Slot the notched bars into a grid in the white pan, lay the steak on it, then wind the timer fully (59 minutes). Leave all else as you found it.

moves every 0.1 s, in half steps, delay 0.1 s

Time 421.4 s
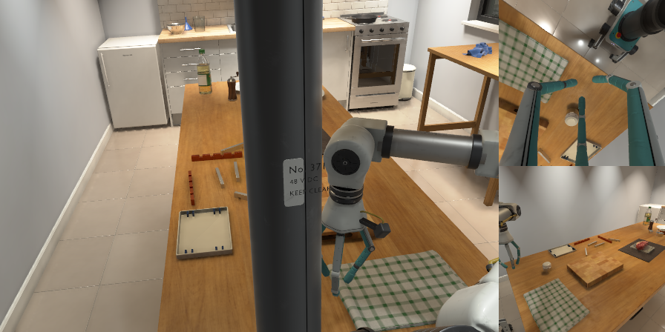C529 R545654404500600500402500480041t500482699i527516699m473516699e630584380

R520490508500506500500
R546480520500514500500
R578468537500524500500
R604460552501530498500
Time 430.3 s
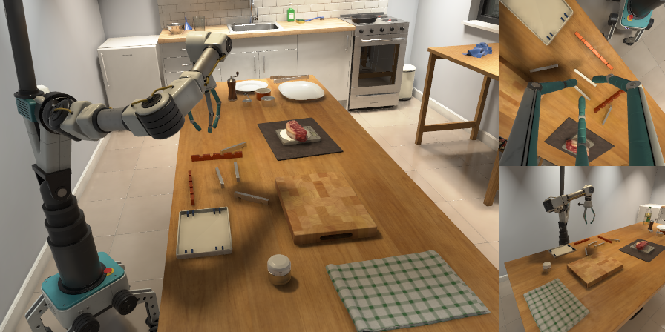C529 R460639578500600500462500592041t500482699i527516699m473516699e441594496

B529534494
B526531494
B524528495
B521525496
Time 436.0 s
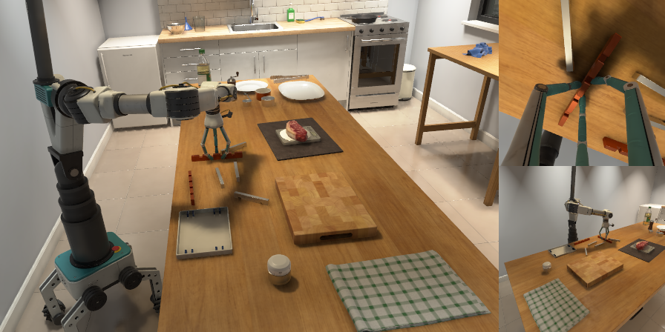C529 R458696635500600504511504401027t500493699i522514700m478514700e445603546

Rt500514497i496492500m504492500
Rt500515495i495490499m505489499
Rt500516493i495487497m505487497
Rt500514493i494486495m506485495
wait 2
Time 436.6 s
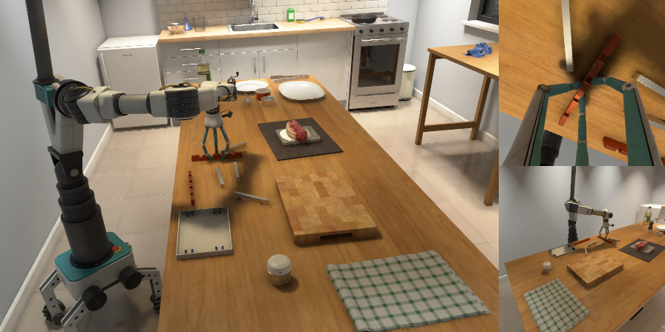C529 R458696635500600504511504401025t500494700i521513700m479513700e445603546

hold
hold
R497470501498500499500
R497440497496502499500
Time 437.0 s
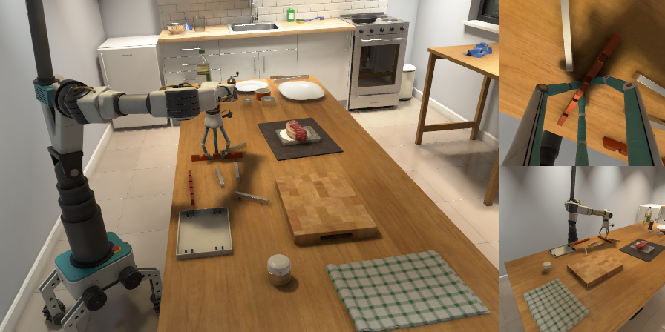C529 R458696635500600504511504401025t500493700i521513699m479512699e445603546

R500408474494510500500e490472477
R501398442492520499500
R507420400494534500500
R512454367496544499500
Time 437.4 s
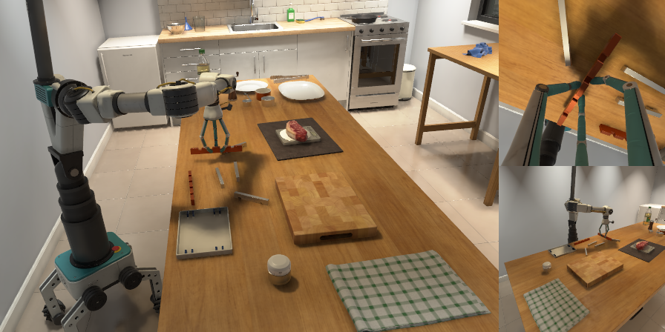C529 R458685632500600501506501400025t500493700i521512699m478512699e444600543

R514482344499552497500
R513494337501556498500
R513496337501558498500
R513498337500558500500
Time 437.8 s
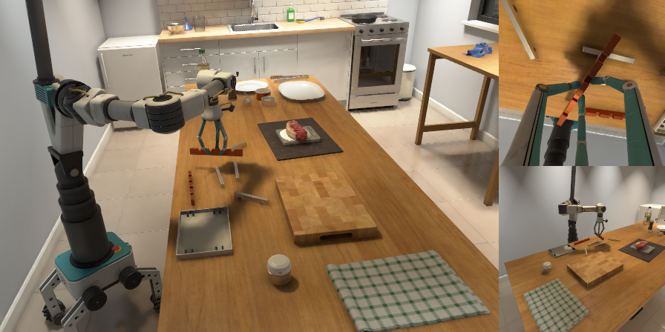C529 R461679608501600500479501402025t500493700i521512699m478512699e434606523

R513496337498556499500
R513498337498556499500e402574410
R513496337499556497500e399576419
R512498339501556498500
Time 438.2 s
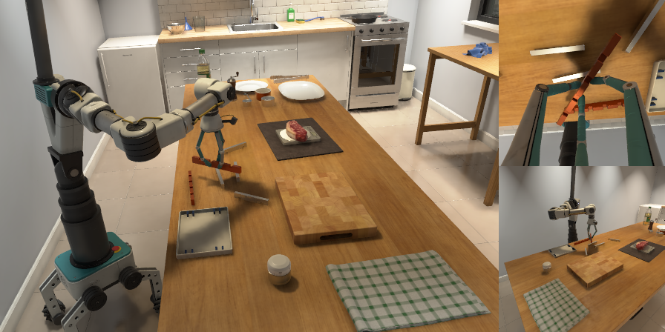C529 R464679581502600501449501414025t500493700i521512699m478512699e418618504

R512498339501556498500e402540438
R512498339500556500500e407502442
R515496336498556499500e410484445
R515494336499556497500
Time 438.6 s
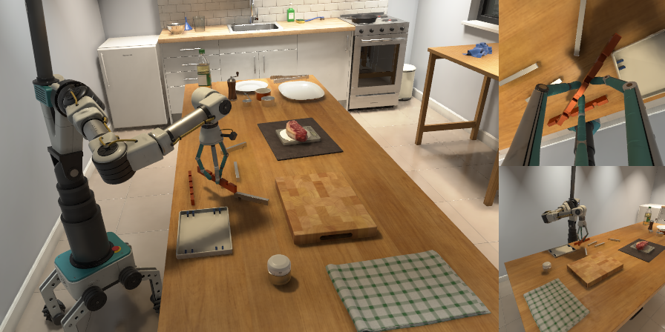C529 R466680555503600501424503435025t500493700i521512699m478512699e402627493

R515494336501558498500
R514496338501556498500e434484472
R513506342501554498500e445484476
R512518354501550498500e457490483
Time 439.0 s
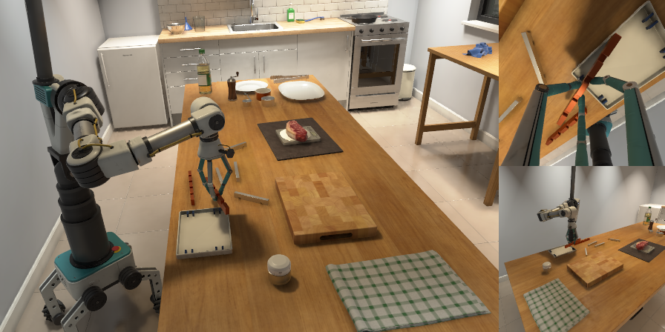C529 R469679528503600501407503462025t500493700i521512699m478512699e388625486

R508536393501538498500e471506491
R502550436499522497500e484510496
R501540477498510499500e494510500
R498520493
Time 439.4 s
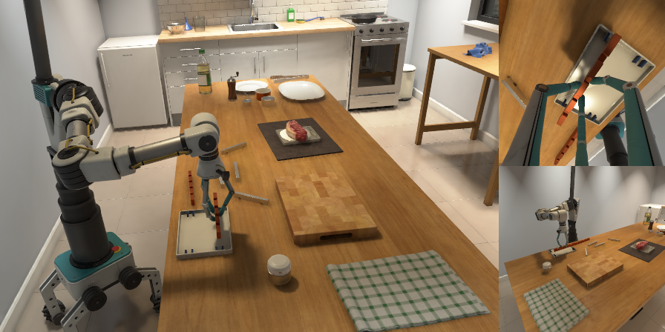C529 R471685508504600501401504485025t500493700i521512699m478512699e382624484

hold
hold
hold
hold
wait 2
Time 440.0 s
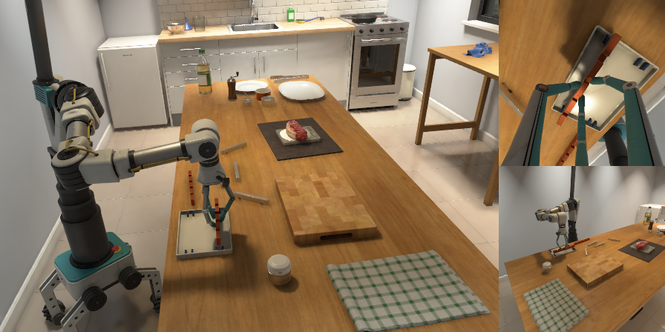C529 R471688507504600500401504487025t500493700i521512699m478512699e381625484

R499494502
hold
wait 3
R494496498501498492500
R493496497501498486500
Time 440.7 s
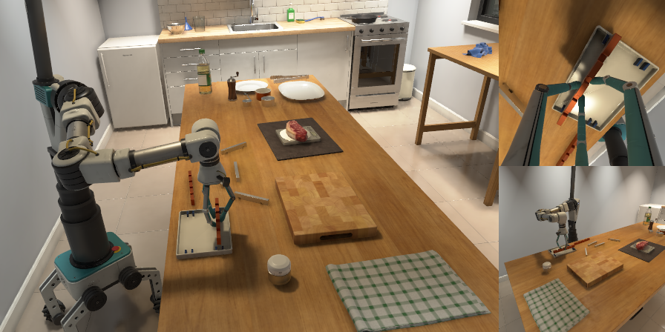C529 R471688507504600500401504487025t500493700i521512699m478512699e381625484

R491496494
hold
hold
hold
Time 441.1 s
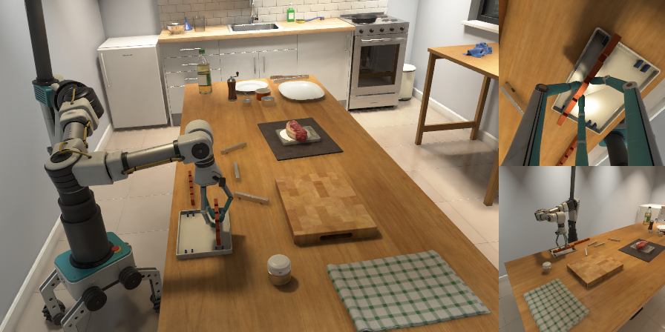C529 R471688506510599501402510486025t500493700i521512699m478512699e377626483

hold
R497508501
R499520502
R497528501
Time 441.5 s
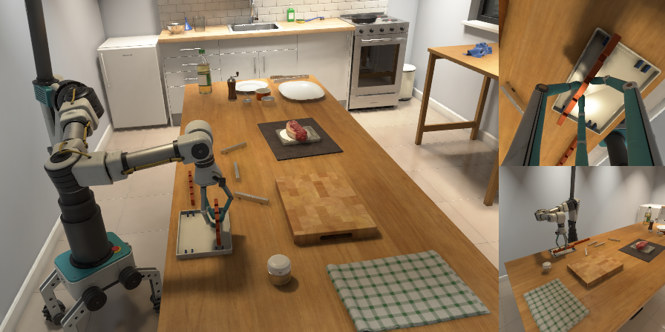C529 R471688506510599501402510486025t500493700i521512699m478512699e377626483

R497526501e501514503
R497520501
R497518501
R497512501
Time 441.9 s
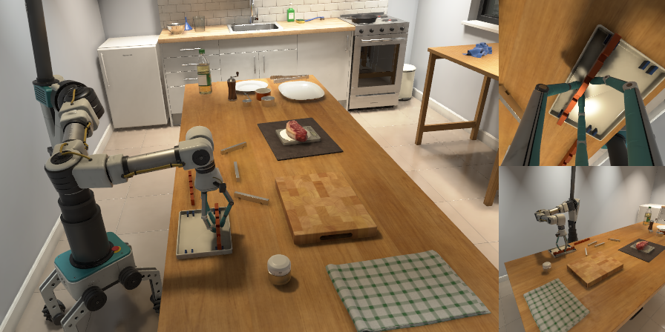C529 R471693506510599501402510486025t500493700i521512699m479512699e376627483

hold
hold
hold
Rt500489500i507504500m493504500
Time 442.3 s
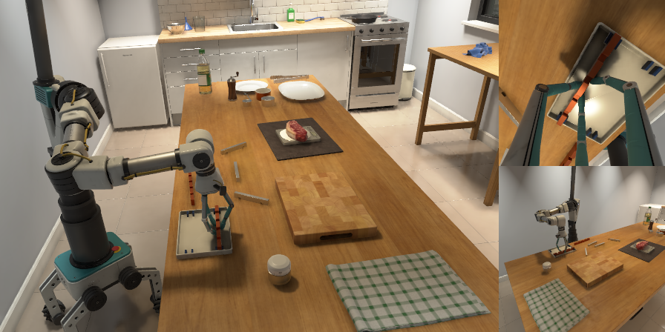C529 R471695506510599501402510486025t500493700i521512699m479512699e376628483

Rt500492498i513507500m487507500
Rt500493497m487508499
Rt500493500m493504500
Rt500496501i498499500m503499500
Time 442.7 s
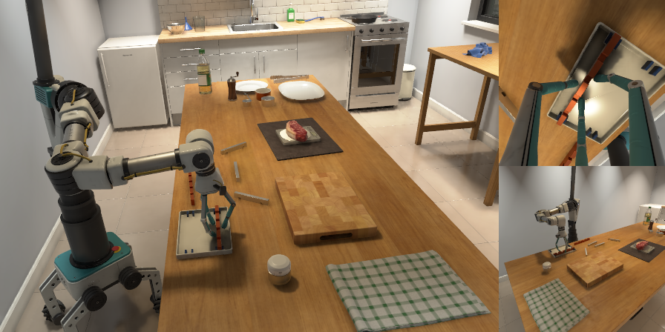C529 R471695506510599501402510486046t500485698i532518699m468518699e376628483

Rt500499502i495497500m506497501
Ri494497501m506497501
hold
Ri498499500
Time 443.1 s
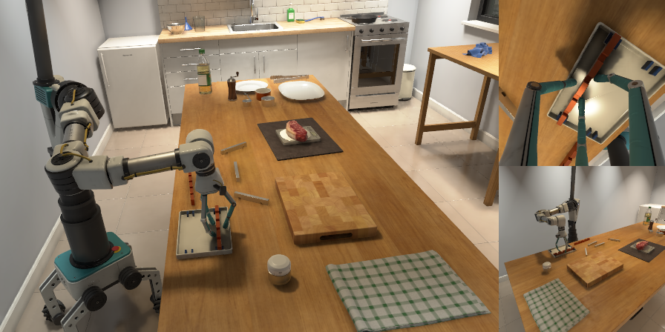C529 R471695506510599501402510486044t500482699i529517699m471516699e376628483

hold
hold
R499472502500500504500
R498444506499500508500
R489414528499498514500e542474508
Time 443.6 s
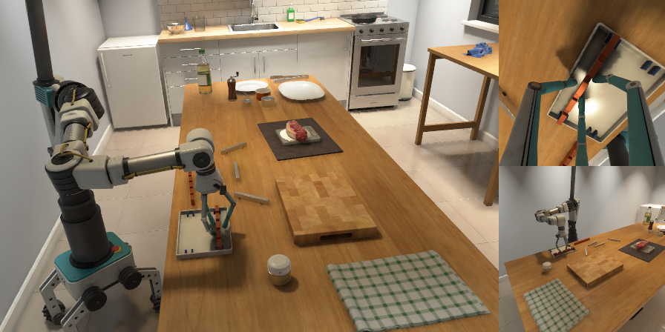C529 R471693506509600501401509486041t500482699i527516699m473515700e377628483

R476406555498498516500e540460507
R458428591e528458505
R442458619500498506500e514470501
R430482638e508488501
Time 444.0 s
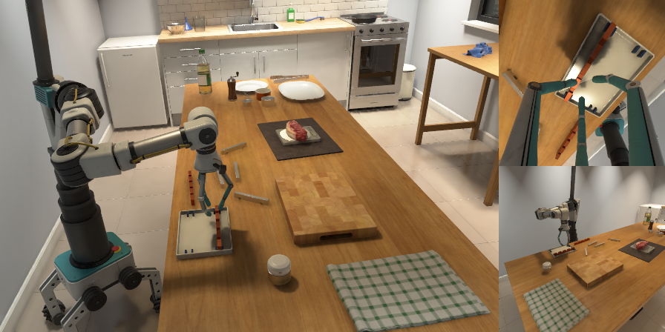C529 R467680515502600500401502485041t500482699i527516699m473515700e382622484

R426494643500496500500e512498503
R426498645501496498500e519498505
R427498646e532498511
R426498643503496499500e543502517
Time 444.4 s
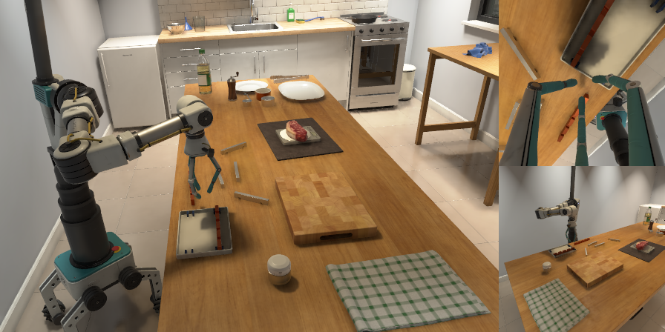C529 R455679539503600500401503483041t500482699i527516699m473515700e383620484

R426500643e556498522
R429508637503496499500e563494527
R434516629e567490531
R451534592
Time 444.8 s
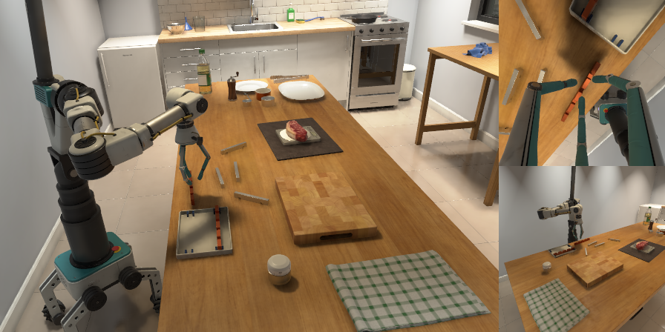C529 R444680562504600500402504481041t500482699i527516699m473515700e392619487

R468548554
R486538525
R493520508
hold
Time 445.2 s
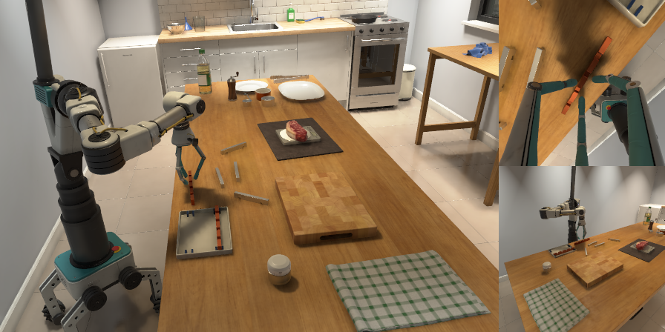C529 R439687572504600500402504481041t500482699i527516699m473515700e399618491

hold
hold
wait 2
R498516499
R499536497
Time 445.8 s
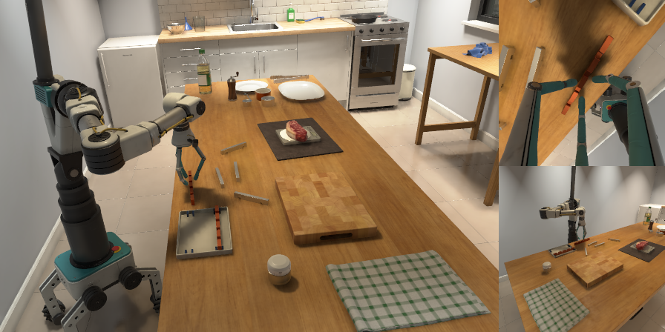C529 R439687572504600501402504481041t500482699i527516699m473515700e399618491

R499548497
R501546498500498500500
R500532500
hold
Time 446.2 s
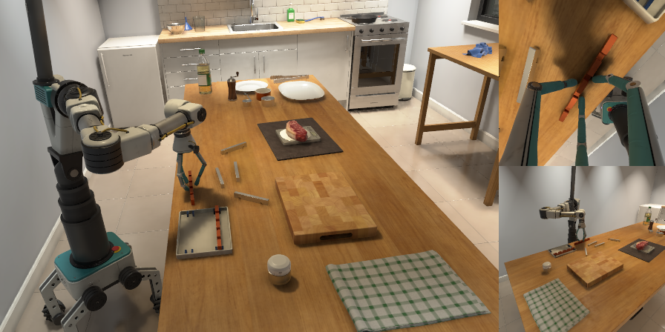C529 R439694571503600501402503481041t500482699i527516699m473515700e399617491

hold
hold
hold
Rt500512499i494497500m506497499
hold
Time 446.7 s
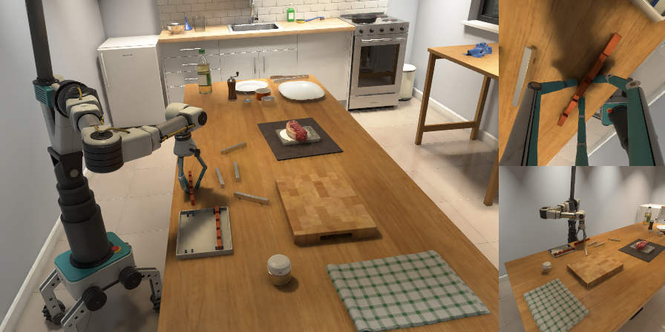C529 R440696572503600501402503480041t500482699i527516699m473515700e399617491

Rt500511499m505497500
Rt500508499i498498500m503498500
Rt500511498i498496500m504497500
Rt500514497i497494500m505495500
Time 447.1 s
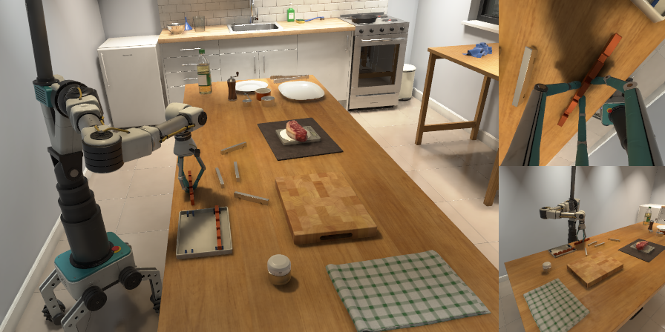C529 R440696572503600501402503480028t500492699i522514700m478514700e399617491

Rt500515496i496492500m505493500
Rt500516494i495489498m506490499
Rt500516492i494487497m506487497
Rt500514493i493485495m506485495
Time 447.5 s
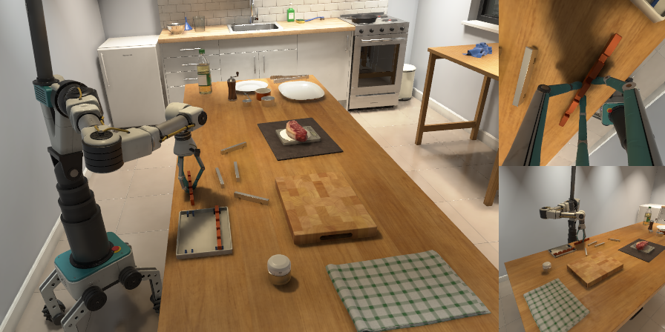C529 R440696572503600501402504480026t500495700i522515701m479515701e399617491

hold
hold
hold
R498472499e497506501
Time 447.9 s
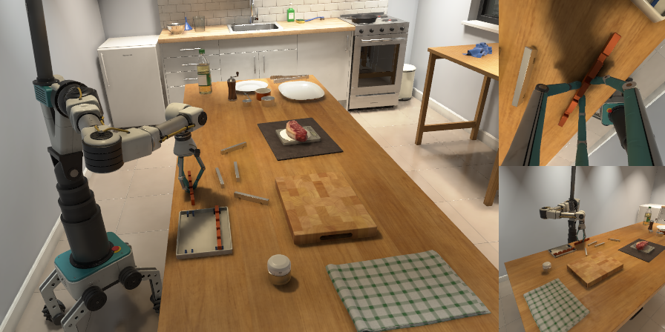C529 R440696572503600501402503480025t500493700i521512699m479513699e399617491

R499444497499500502500e496510499
R502412479499502504500e487512495
R505398455498502506500
R510418414499504504500
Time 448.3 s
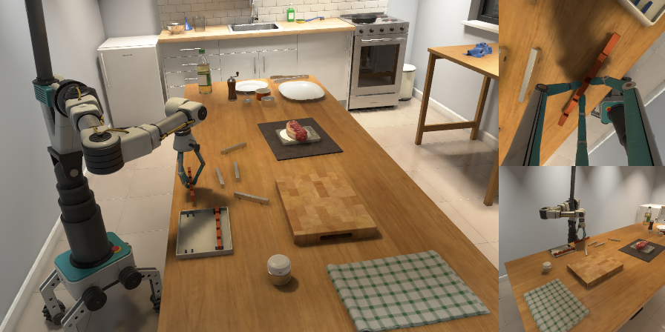C529 R440689571502600501402503480022t500492700i519511699m481512699e399618490

R514448378500504500500e404512460
R516478356501506498500e384518456
R517492348
R517498348499506497500e390486467
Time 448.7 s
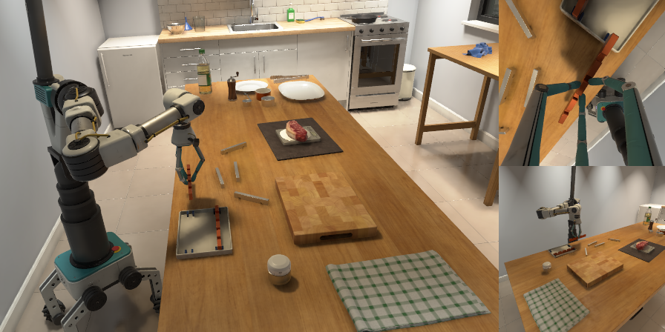C529 R442679554501600501402502482022t500492700i518511698m481511698e386620485

R518498346e406478478
R518496346497506497500e417480482
R518498346499506497500e429496489
R519506353500506496500e445502493
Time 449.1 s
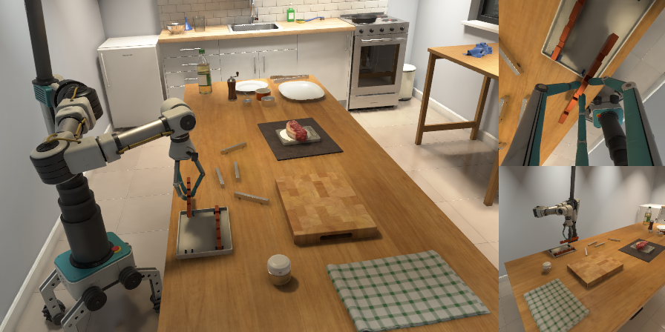C529 R446679528502600501401502485022t500492700i518511698m481511698e369618480

R516520367e457508496
R510538405e473512498
R504548446498502499500e489516500
R502538479
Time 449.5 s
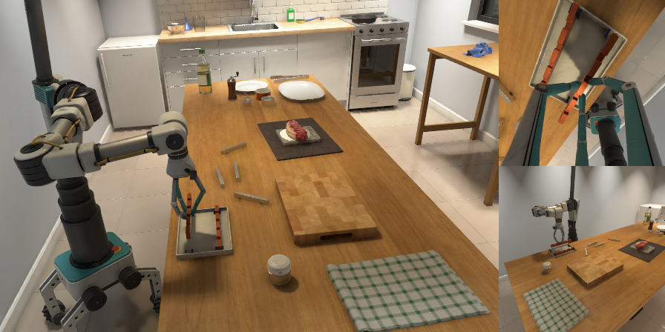C529 R449682506504600501401504488022t500492700i518511698m481511698e360619480

hold
hold
hold
hold
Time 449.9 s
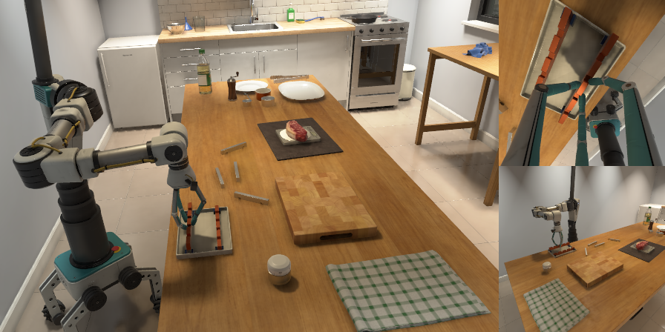C529 R449688503504600501401504488022t500492700i518511698m481511698e359620479

R497510501
R496522500
R496530500
R496528500
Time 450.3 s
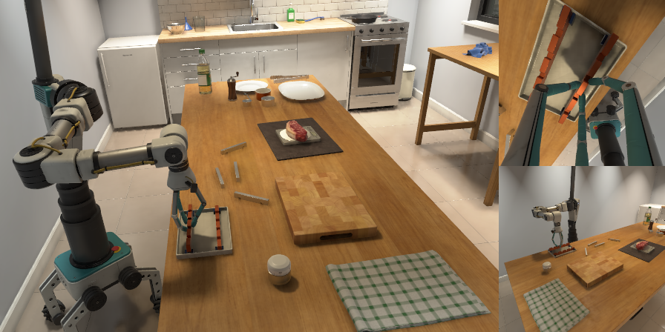C529 R449690503504600500401504488022t500492700i518511698m481511698e359621480

R497518501
hold
hold
hold
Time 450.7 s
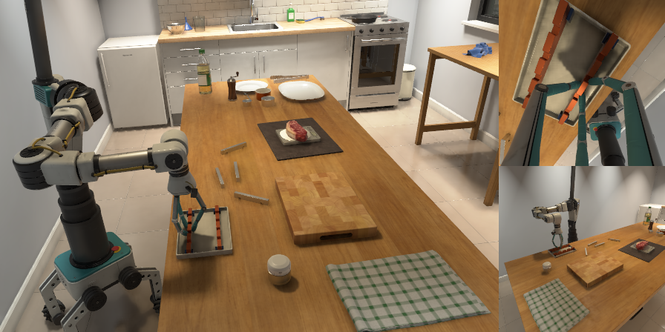C529 R449693503504600500401504488021t500492700i518511698m482511698e359621480

Rt500491499i512507500m488507500
Rt500493497
Rt500493497i512507499m488507499
Rt500492500i505503500m495503500
Rt500496502i499499501m501499501
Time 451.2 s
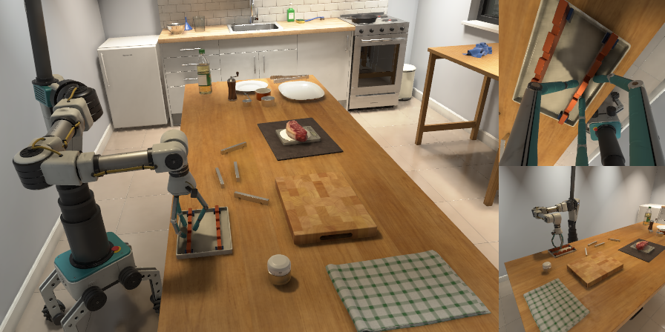C529 R449693503504600500401504488043t500485697i529517698m470518698e359621480

Ri497498502m503498502
Rt500502501i496498501m504497501
hold
hold
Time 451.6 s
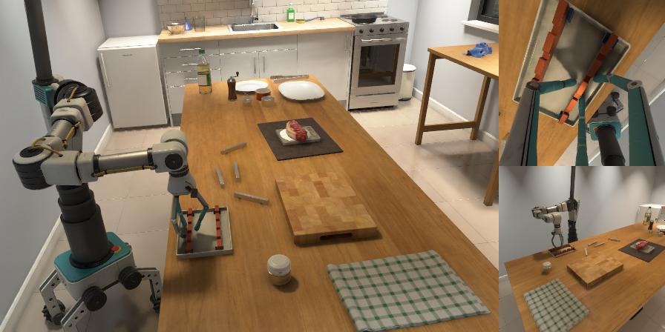C529 R449693503504600500401504488043t500481699i528516699m472516699e359621480

hold
R499472502
R500444506499498502500e517488500
R506420535499498504500e536480501
R511416569500496506500e561478505
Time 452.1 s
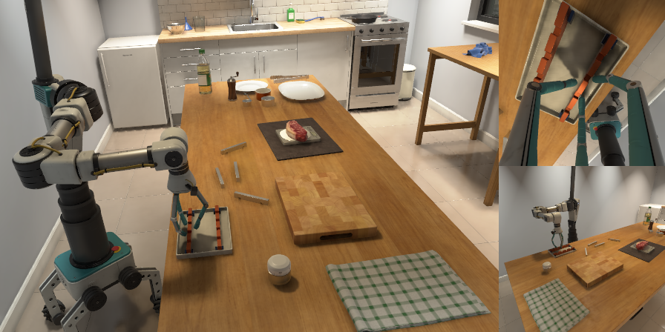C529 R449690503504600500401504488041t500482699i527516699m473516699e359620479

R519438609500494504500e576484509
R523464638499494502500e591490514
R526486652500492500500e600494520
R526494658501492498500e604496524
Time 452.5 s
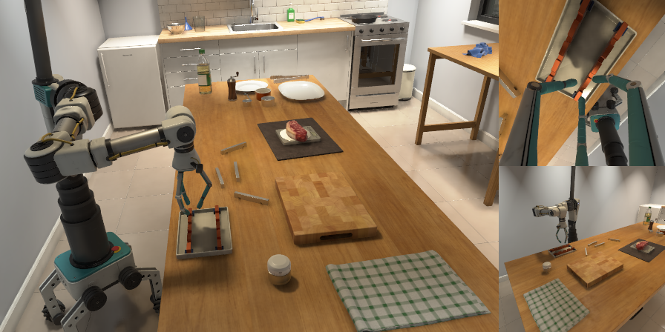C529 R451680517501600500401501486041t500482699i527516699m473516699e369617480

R525498660501492498500e610496531
R525498660501492498500e618494540
R525498660501492498500e622492550
R526498658e623488559
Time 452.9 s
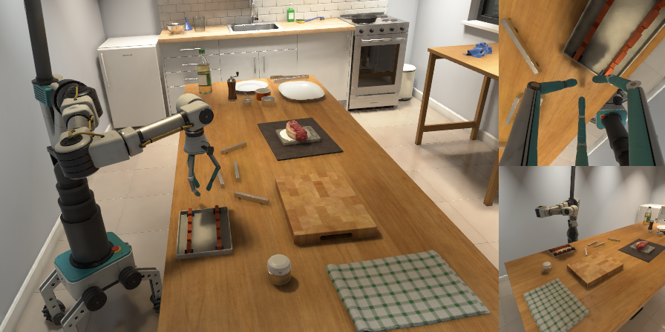C529 R456679543502600500402502481041t500482699i527516699m473516699e387616485

R526498658503494499500e622488567
R524498658503492499500e622488578
R523506653501492496500
R521518642501494496500
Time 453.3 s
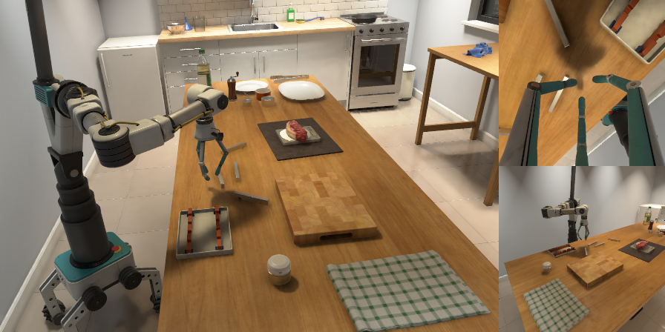C529 R461679569502600500403502477041t500482699i527516699m473516699e409614496

R515536603
R506548561501496498500
R501538524
R497520507
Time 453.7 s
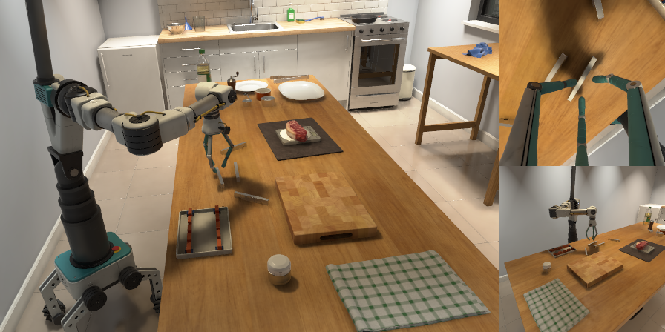C529 R465685588504600500403503475041t500482699i527516699m473516699e423613508

hold
hold
hold
hold
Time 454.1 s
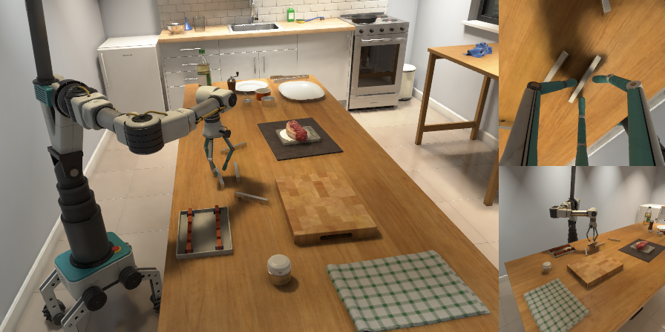C529 R465687589504600501404504474041t500482699i527516699m473516699e423613509

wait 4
R497514497502502501500
R498532493
R500546494
R501544498
